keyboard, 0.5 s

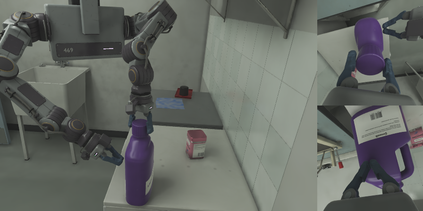R -114 479 634, 82 57 -7, 9 0 100, 0. L -44 364 668, 0 100 0, -85 0 52, 61. Base. Camera 639, 2 39 92, 100 -4 0

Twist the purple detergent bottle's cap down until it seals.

L> e55 x9
